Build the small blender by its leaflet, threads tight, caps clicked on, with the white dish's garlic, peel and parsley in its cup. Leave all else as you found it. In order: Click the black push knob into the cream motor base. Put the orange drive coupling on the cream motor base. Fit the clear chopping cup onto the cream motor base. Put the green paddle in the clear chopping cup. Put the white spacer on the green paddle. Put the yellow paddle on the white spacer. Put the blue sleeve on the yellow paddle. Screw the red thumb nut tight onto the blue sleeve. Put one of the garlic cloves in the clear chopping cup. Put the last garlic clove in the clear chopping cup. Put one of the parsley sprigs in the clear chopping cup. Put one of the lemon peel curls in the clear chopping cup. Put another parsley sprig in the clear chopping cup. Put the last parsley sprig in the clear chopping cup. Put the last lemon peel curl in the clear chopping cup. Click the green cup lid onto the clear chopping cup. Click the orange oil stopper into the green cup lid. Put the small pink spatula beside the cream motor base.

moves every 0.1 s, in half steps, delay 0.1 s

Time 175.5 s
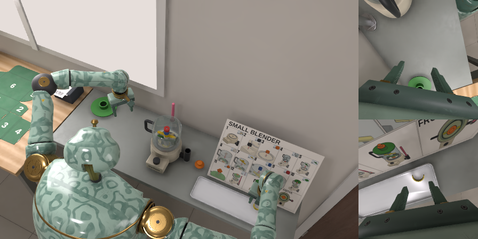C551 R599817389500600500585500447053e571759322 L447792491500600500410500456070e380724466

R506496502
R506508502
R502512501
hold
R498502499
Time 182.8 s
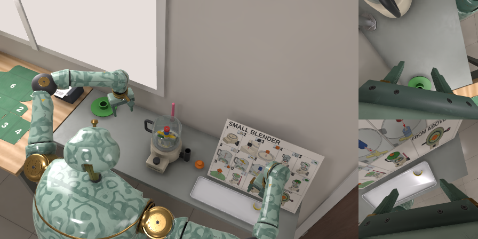C551 R600803390499600500577500437104e572757324 L447792491500600500410500456070e380724466

R500556497501500498497
R498556499
R498546499501498498497
R500534500
R500522500500500500497
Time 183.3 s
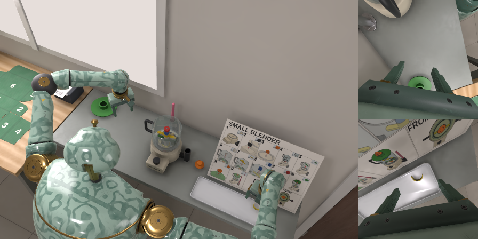C551 R600817390500600500578500437098e572759323 L447792491500600500410500456070e380724466

R500516500
R500508500500500500497
hold
R500500497500500500497
hold
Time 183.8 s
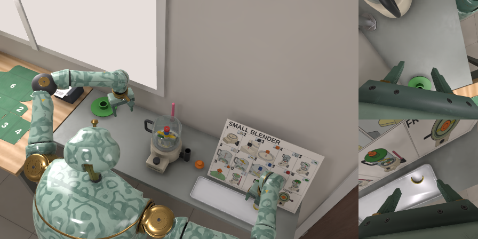C551 R600819390500600500578500437089e572759323 L447792491500600500410500456070e380724466

R498500499500500500497
hold
R500498500501500498497
hold
R498498499500500500497
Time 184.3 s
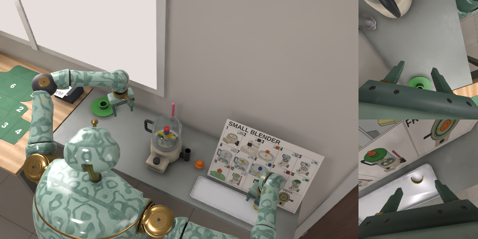C551 R600820390500600500578500437083e572759323 L447792491500600500410500456070e380724466

hold
R500500500500500500497
hold
R498498499500500500497
R500500500
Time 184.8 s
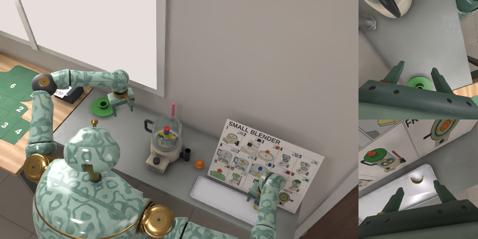C551 R600820390500600500578500437074e572759323 L447792491500600500410500456070e380724466

R505508507500500500497
R509518511
R511526512500500500497
R508528509
R503522505501500498497
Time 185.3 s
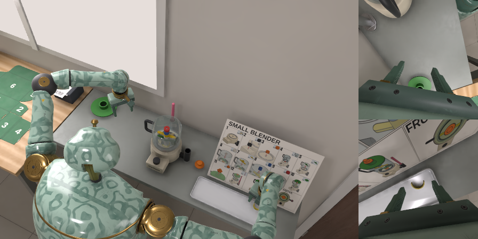C551 R602824392500600500578500437068e572759326 L447792491500600500410500456070e380724466

R500512500
R498504499500500500497
hold
R500500500500500500497
hold
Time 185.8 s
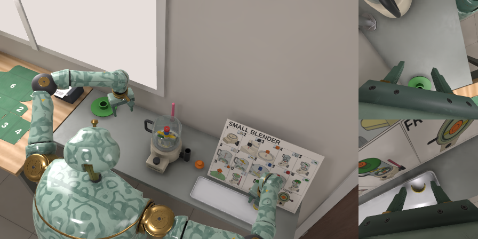C551 R602826392500600500578500437059e573760327 L447792491500600500410500456070e380724466

R500498500500500500497
hold
R500498500500500500497
hold
R498500499500500500497
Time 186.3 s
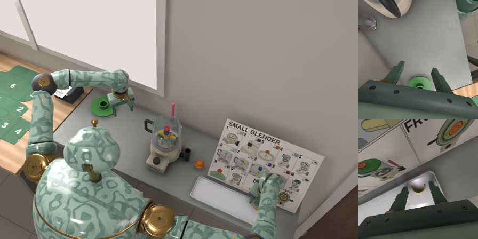C551 R602826392500600500578500437053e573760327 L447792491500600500410500456070e380724466

hold
R498500499500500500497
hold
R501498498500500500497
hold
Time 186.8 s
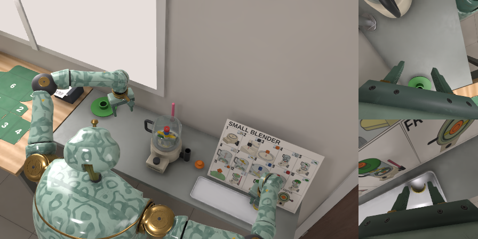C551 R602827392500600500578500437044e573760327 L447792491500600500410500456070e380724466

R500498500501500498497
hold
R498498499500500500497
hold
R498500499500500500497
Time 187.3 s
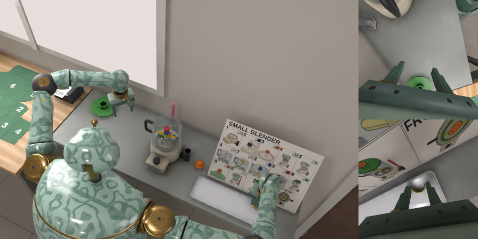C551 R602826392500600500578500437038e573760327 L447792491500600500410500456070e380724466

hold
R498496499500500500497
R500486500
R495474503
R481466510500502500500
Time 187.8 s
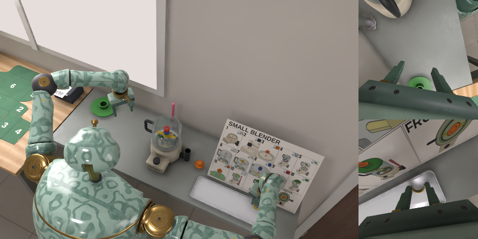C551 R602824393501600500578500437034e573760326 L447792491500600500410500456070e380724466

R462462523500504500500
R440456536500506500500
R423450547
R412446554500506500500e510480532
R405444559502506501500e508474541
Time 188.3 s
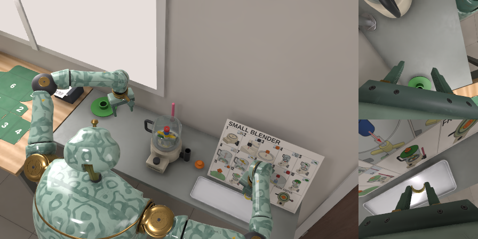C551 R586812402501600500575499434034e573757330 L447792491500600500410500456070e380724466

R403442559502506501500
R403444559499506502500
R403446559499506502500
R404446560500506503500
R403446559502506501500
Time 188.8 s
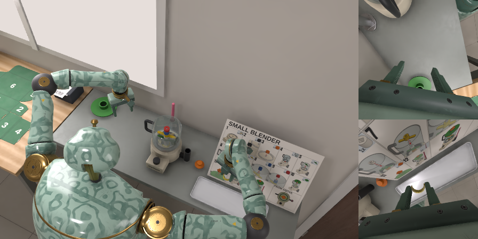C551 R561798417501600500571499430034e575750346 L447792491500600500410500456070e380724466

R403446559502508501500
R401446558502508501500
R403448559500508503500e476460593
R401450560499508502500
R401450560500508500500
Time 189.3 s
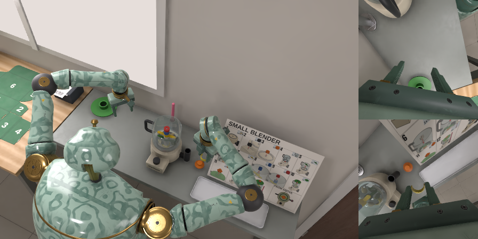C551 R538786430501600500567499425034e571743364 L447792491500600500410500456070e380724466

R401452560502510501500
R401454560502512501500
R400458562502512501500
R400466562502514501500
R401478560502516501500
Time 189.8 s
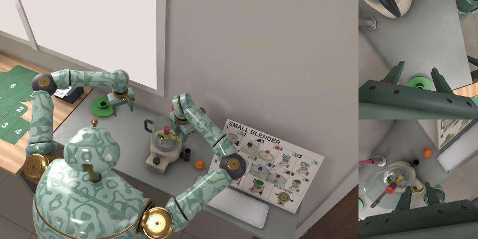C551 R512774446501600500559499419034e558734388 L447792491500600500410500456070e380724466

R410492557502518501500
R426512547502520501500
R443532536502518501500
R469550521502512501500
R488560508500506500500
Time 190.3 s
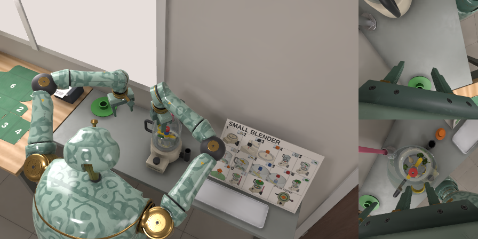C551 R492778458500600500545499410034e541736406 L447792491500600500410500456070e380724466

R499564502
R500560500
R498546499
R500530497
hold
